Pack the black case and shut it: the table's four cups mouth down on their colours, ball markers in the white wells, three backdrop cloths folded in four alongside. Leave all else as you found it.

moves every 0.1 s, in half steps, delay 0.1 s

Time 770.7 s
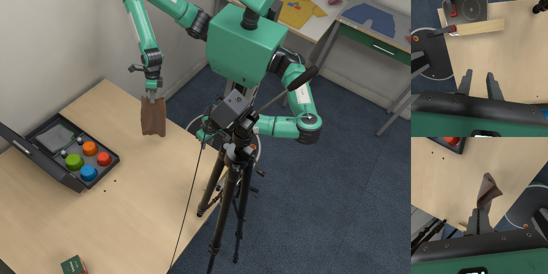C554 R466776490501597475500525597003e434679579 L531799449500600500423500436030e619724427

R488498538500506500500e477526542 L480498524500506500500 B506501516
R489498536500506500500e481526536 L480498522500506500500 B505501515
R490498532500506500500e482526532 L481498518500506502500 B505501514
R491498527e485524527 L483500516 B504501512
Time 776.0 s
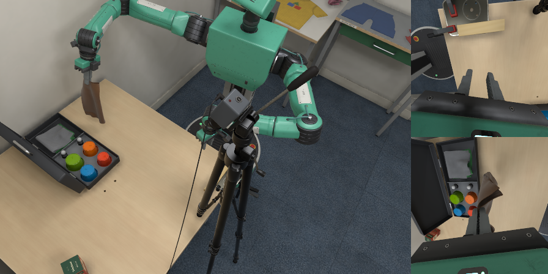C554 R388770507486596475547529584003e418731611 L531799449500600500424500435030e619724427

R453494513498506501500
R453496513500506502500e500490494
R453496513500506502500e498488491
R451494513500506502500
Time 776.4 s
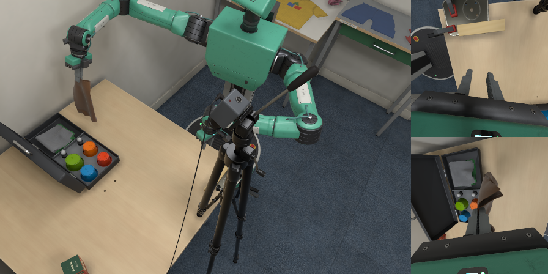C554 R377770510484595475550530581003e418730610 L531799449500600500424500435030e619724427

R453496513500508502500
R454496511498508501500
R462496511
R473496510500504500500
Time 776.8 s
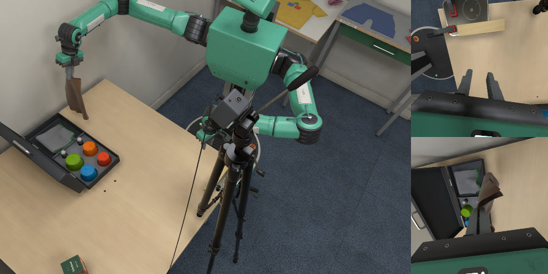C554 R368769512483595474554531579003e417730609 L531799449500600500424500435030e619724427

R486496505
R498496501
R504496501500500502500
hold
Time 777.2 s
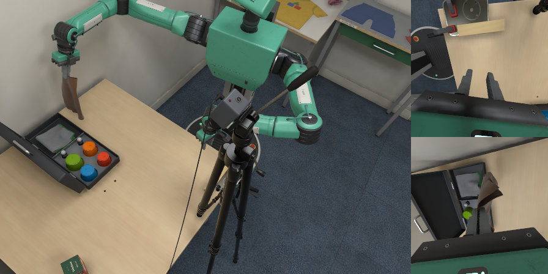C554 R365769512482595475554531578003e417729609 L531799449500600500424500435030e619724427

hold
hold
hold
hold
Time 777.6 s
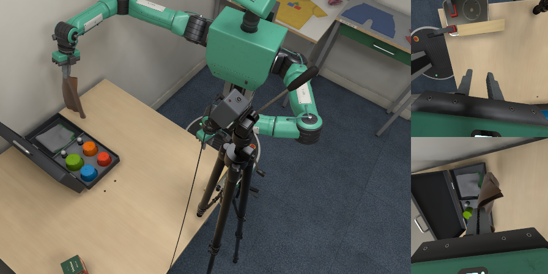C554 R366769512482595475554531578003e417730609 L531799449500600500424500435030e619724427

R506496500
hold
hold
hold
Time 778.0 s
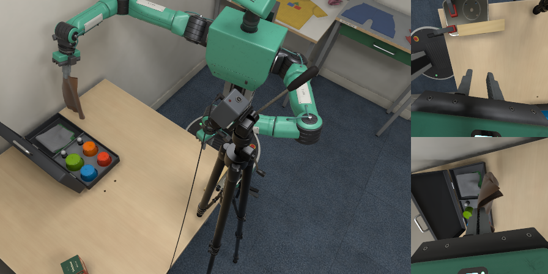C554 R366769512482595475554531578003e417730609 L531799449500600500424500435030e619724427

hold
hold
hold
hold
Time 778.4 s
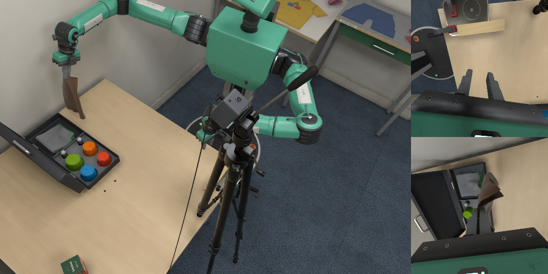C554 R366769512482595475554531578003e417730609 L531799449500600500424500435030e619724427

hold
hold
hold
hold
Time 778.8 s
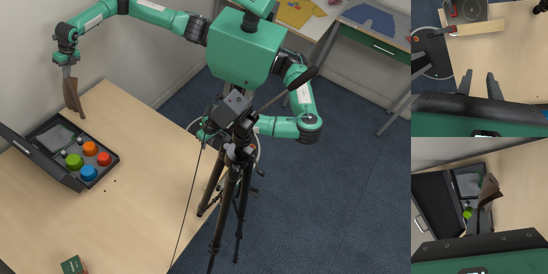C554 R366769512482595475554531578003e417730609 L531799449500600500424500435030e619724427

hold
hold
hold
hold
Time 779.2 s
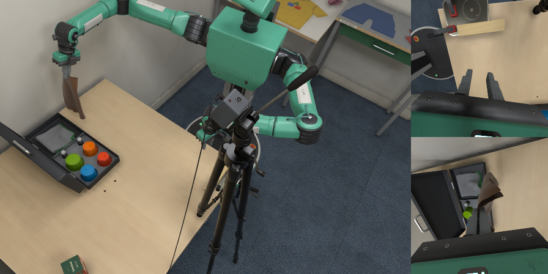C554 R366769512482595475554531578003e417730609 L531799449500600500424500435030e619724427

hold
hold
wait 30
R498500493
R491504485498502500500
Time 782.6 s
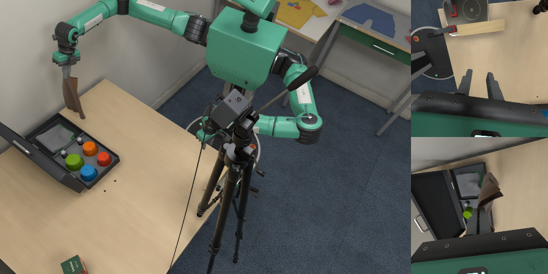C554 R366769512482595475554531578003e417729608 L531799449500600500424500435030e619724427

R484508475
R481510468498502501500
R480512466500504502500
R480512466500504502500
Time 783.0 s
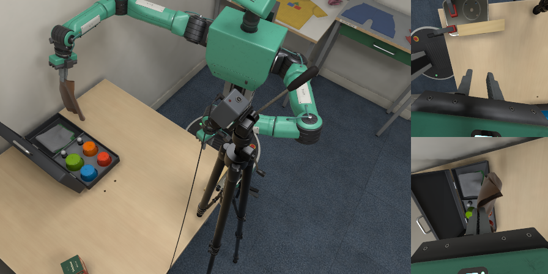C554 R362772506482595474555531577003e416726602 L531799449500600500424500435030e619724427

R479514468498504501500
R482516473497502503500
R486518480497502503500
R490518483495502503500
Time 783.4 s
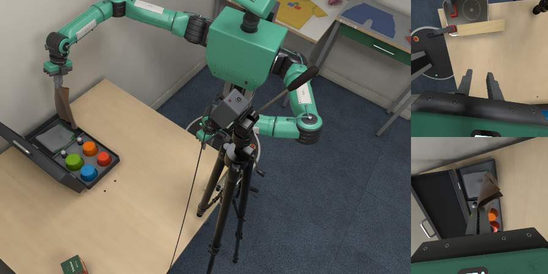C554 R357776500480594474557533576003e415724595 L531799449500600500424500435030e619724427

R491518485495502503500
R493520488497502503500
R495518488497502503500
R497518489
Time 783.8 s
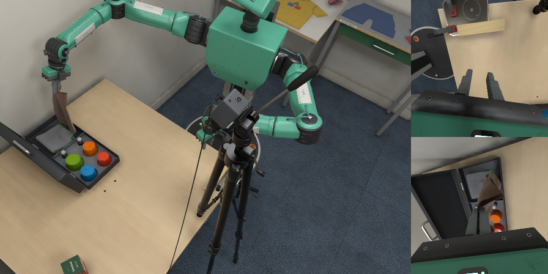C554 R355780497478593472557536574003e414725593 L531799449500600500424500435030e619724427

R496514491497500503500
R495510488495500503500
R493510488495500503500
R492508484495500503500
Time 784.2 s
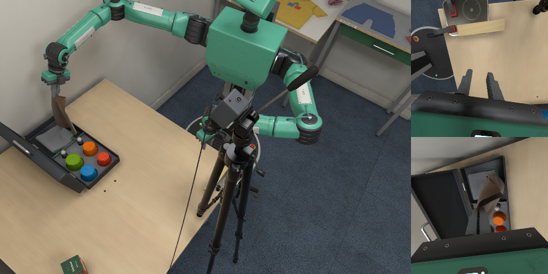C554 R353784494477592470557538573003e414725591 L531799449500600500424500435030e619724427

R490508483495500503500
R490508483495500503500
R490506481497500505500
R488506481495498505500
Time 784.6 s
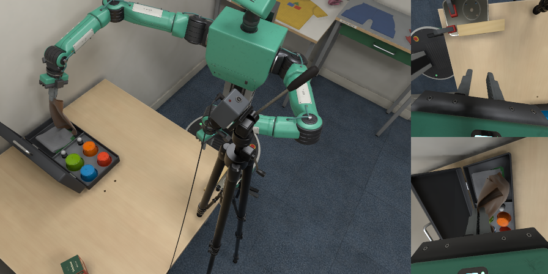C554 R351786490475591467556542572003e413725587 L531799449500600500424500435030e619724427

R488508481495498505500
R488508481495498505500
R490512481495498503500
R490514481495498503500
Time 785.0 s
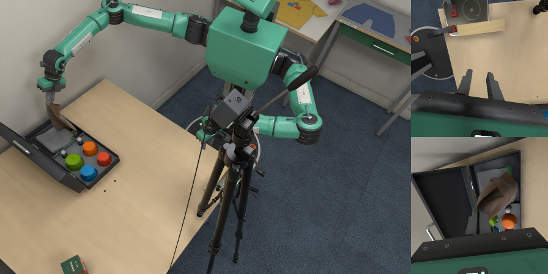C554 R348789486473589464553545571003e413726583 L531799449500600500424500435030e619724427

R488516483497498503500
R490516481497498503500
R490520483495498503500
R490518483495498503500
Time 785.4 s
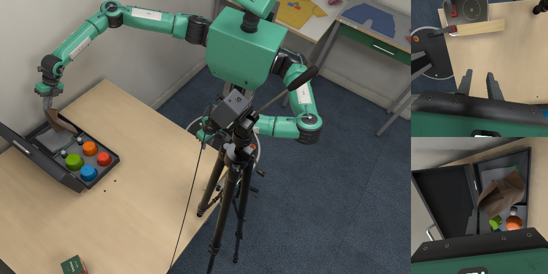C554 R345793482472588461552548571003e413728578 L531799449500600500424500435030e619724427

R490518483497498503500
R490516481497498503500
R493514486497498503500
R497510489
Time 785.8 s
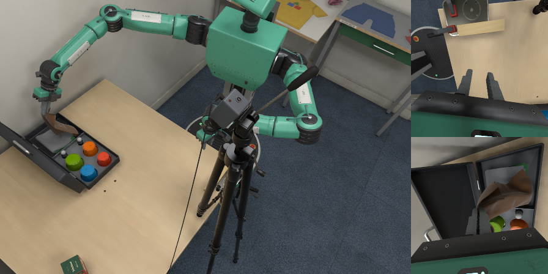C554 R342797478471586459550550571003e413730574 L531799449500600500424500435030e619724427

R499504498498500501500
R502498500
hold
hold
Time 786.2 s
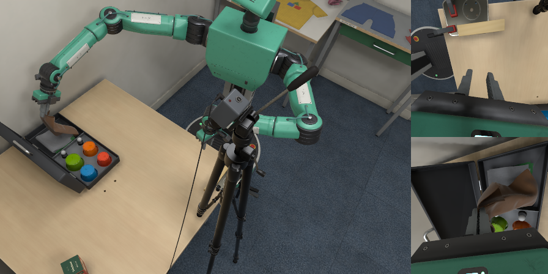C554 R341799477471586458549552570003e413731573 L531799449500600500424500435030e619724427

hold
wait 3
R499496496
R494494490
R491492485502500500500
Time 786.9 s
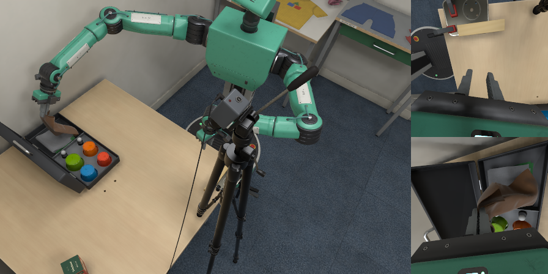C554 R341799476471586458549551570003e413731571 L531799449500600500424500435030e619724427

R488492481
R487492478
R489492479500500500500
R488492481
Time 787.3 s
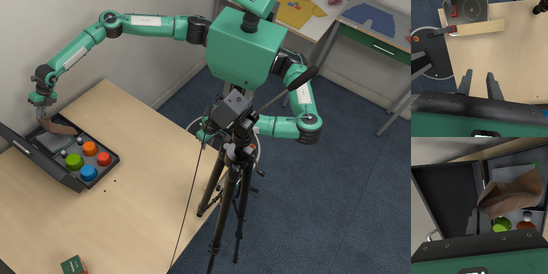C554 R338798472471586459549551571003e414732564 L531799449500600500424500435030e619724427

R490494481502500500500
R491498485
R491498485
R491500485
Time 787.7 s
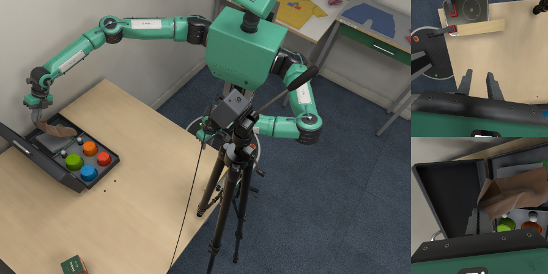C554 R335798468471587459549550571003e415734556 L531799449500600500424500435030e619724427

R493500486
R495500486
R495500488
R496498491
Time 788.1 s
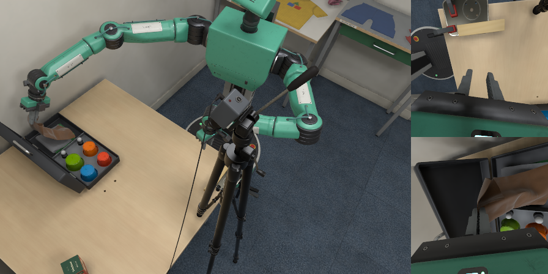C554 R333799465471587459549550571003e417736550 L531799449500600500424500435030e619724427

R498498493
R500498498
hold
hold
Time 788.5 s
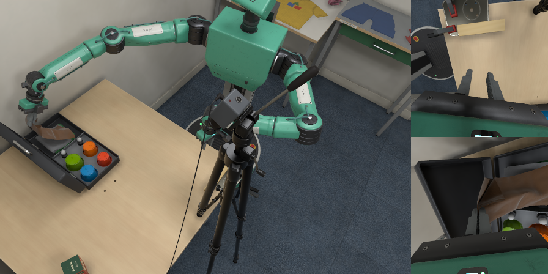C554 R331799463471587459549550571003e418738547 L531799449500600500424500435030e619724427

hold
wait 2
R506494501
hold
hold
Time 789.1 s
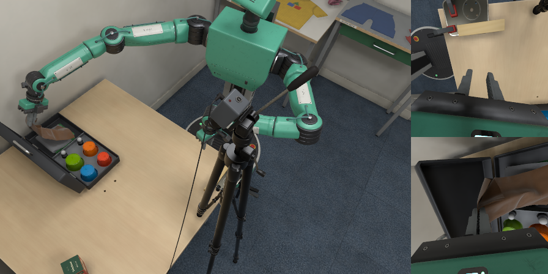C554 R332799463471587459549550571003e418737547 L531799449500600500424500435030e619724427

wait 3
R505502503498500501500
R505510503
R505520503496500501500
R506524501495500503500
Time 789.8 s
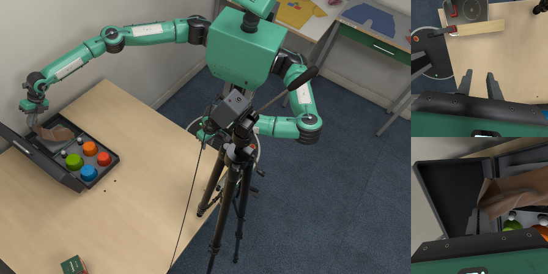C554 R332801463471586458549551570003e417739548 L531799449500600500424500435030e619724427

R506526501495500503500
R508526502495500503500
R509524504493500502500
R510522509495500503500
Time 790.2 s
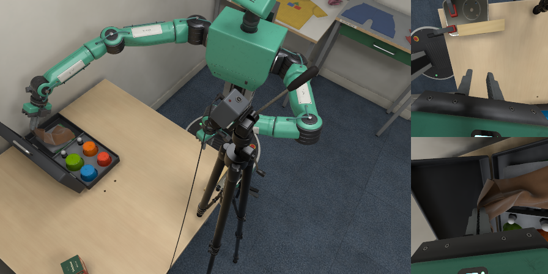C554 R332808463469584455548555569003e416741551 L531799449500600500424500435030e619724427

R510522511497500503500
R512520509497498503500
R512518511495500503500
R511518515
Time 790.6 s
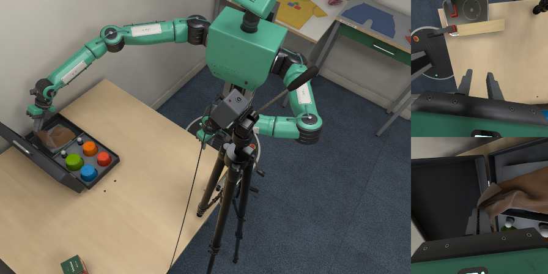C554 R334813465467582453547557567003e415742556 L531799449500600500424500435030e619724427

R513518516498500501500e498502510
R513516516498500501500
R515514516497500503500
R516514517
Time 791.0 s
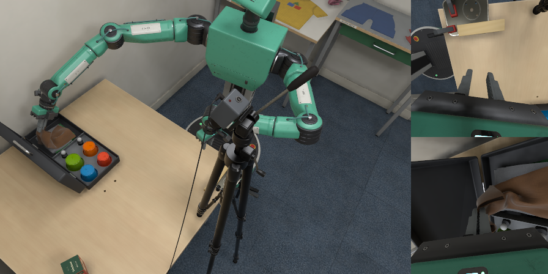C554 R336817468466581451546559566003e414742560 L531799449500600500424500435030e619724427

R514512518498500501500
R514512518496500501500
R516512520
R516512520498500501500
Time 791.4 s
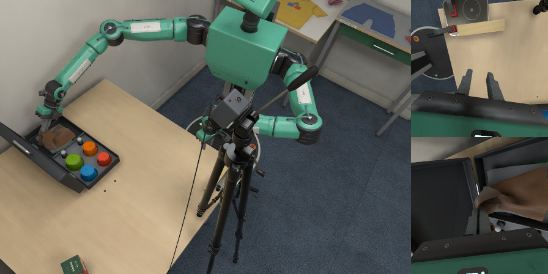C554 R338821472466579450546561565003e413742566 L531799449500600500424500435030e619724427

R516510518497498503500
R518512519
R518510519498500501500
R516510520
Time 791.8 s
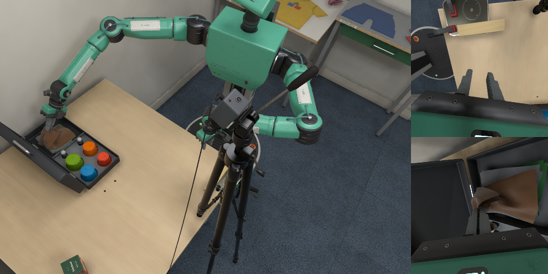C554 R341824475465578449545562564003e413741571 L531799449500600500424500435030e619724427

R514510518498500501500
R516512517495500503500
R515510516
R513508516495500503500
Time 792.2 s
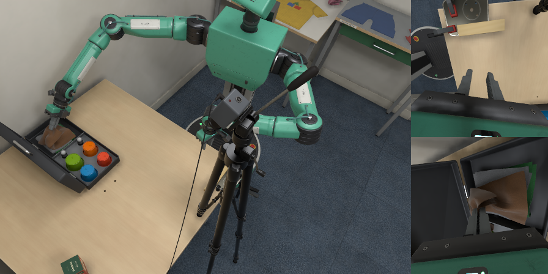C554 R343827479464576447544565563003e412741575 L531799449500600500424500435030e619724427

R513510516
R513510516497500503500
R514508512498500501500
R510504509498500501500
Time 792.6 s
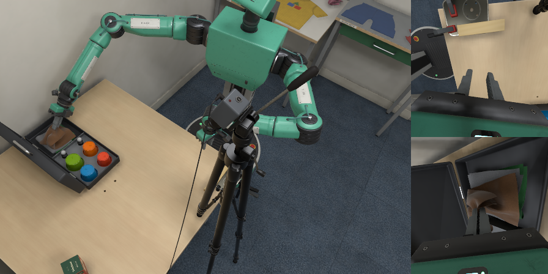C554 R345829482462575445543567561003e412741578 L531799449500600500424500435030e619724427

R507500506
hold
hold
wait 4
R502490499502500500500
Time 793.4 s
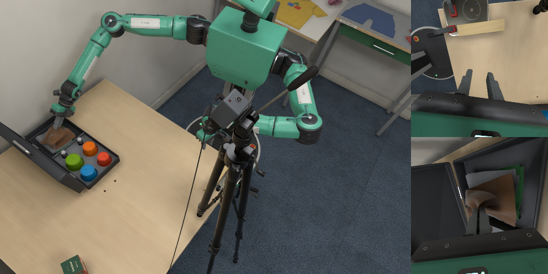C554 R346830482462574445543567561003e412741579 L531799449500600500424500435030e619724427

R500482494504500499500
R499472489505500497500
R497466489507500496500
R497464489510500494500
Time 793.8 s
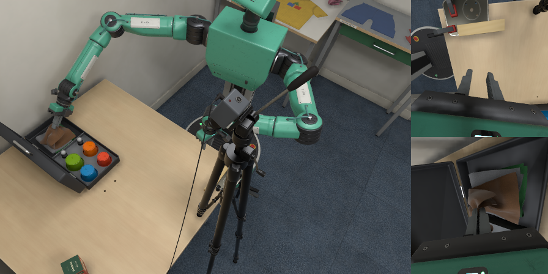C554 R344825480464577448544564563003e412740577 L531799449500600500424500435030e619724427

R497464489510500494500
R497462489510500494500
R498462493510502494500
R501462496510500494500
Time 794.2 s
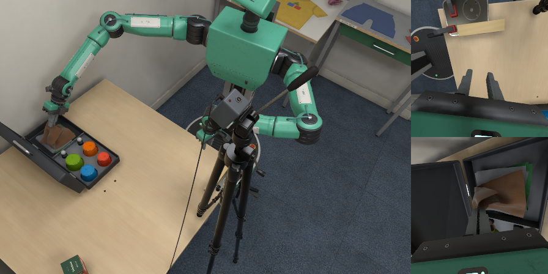C554 R343818478468582453547557568003e412737574 L531799449500600500424500435030e619724427

R500460498510500494500
R500460498510500492500
R500460498512500493500
R502462500512500493500
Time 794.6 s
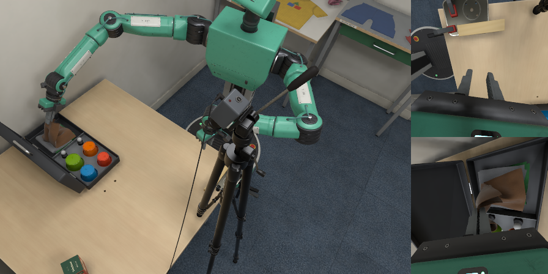C554 R343811478472587460550549572003e413735571 L531799449500600500424500435030e619724427

R506464501510500494500
R507466506510500494500
R506468508510500494500
R508470508508502494500
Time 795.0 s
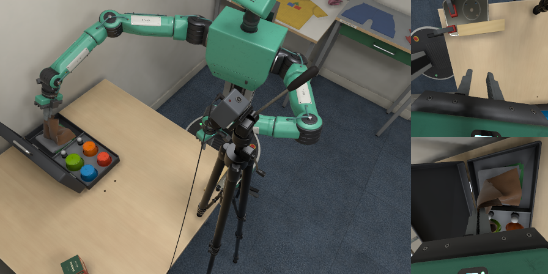C554 R343804478476591466552541575003e413732569 L531799449500600500424500435030e619724427

R508470508508502494500
R508470508510500494500
R510470509510500494500
R510472511507500496500
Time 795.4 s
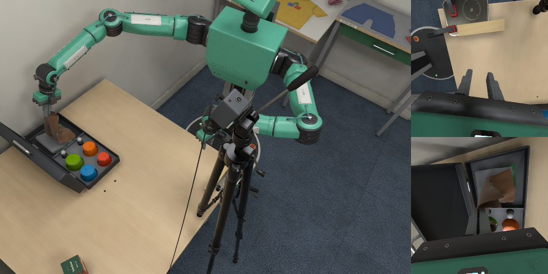C554 R345799480480594472554535577003e413729567 L531799449500600500424500435030e619724427

R509474513507500496500
R509476513508500494500
R512476511508500494500
R510480511507500496500
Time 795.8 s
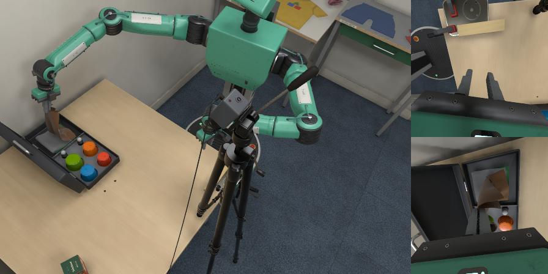C554 R346794482484596477555529579003e414727567 L531799449500600500424500435030e619724427

R508484508
R507490506502500499500
hold
hold
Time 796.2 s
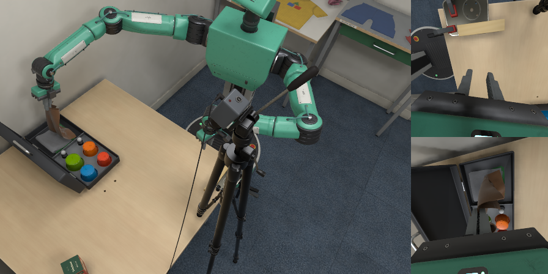C554 R347793483485597479555526579003e414726567 L531799449500600500424500435030e619724427

hold
hold
hold
hold
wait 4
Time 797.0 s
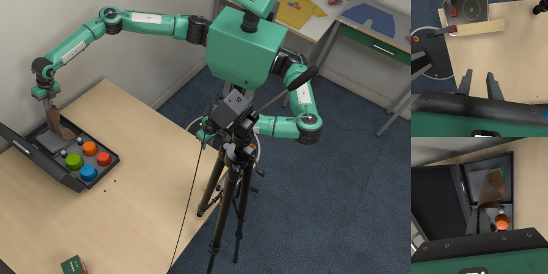C554 R347793483485597479555526579003e414726567 L531799449500600500424500435030e619724427

hold
hold
R505490503502500500500
R507484506502500499500
R508478510505500497500
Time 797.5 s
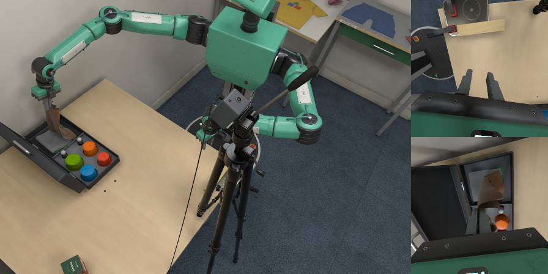C554 R347791483485597480555525579003e414726567 L531799449500600500424500435030e619724427

R509474513505500497500
R511472513505500497500
R511470513505500497500
R511472513507500496500
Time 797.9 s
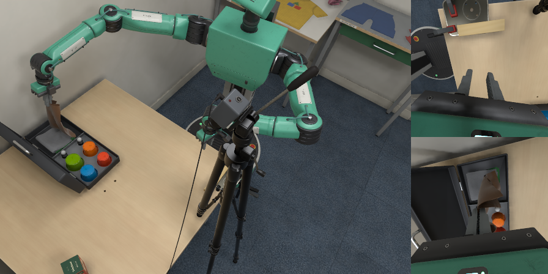C554 R349787486488598483556521580003e414724568 L531799449500600500424500435030e619724427

R511472513507500496500
R511472513505500495500
R513472514505500495500
R513472516505500495500
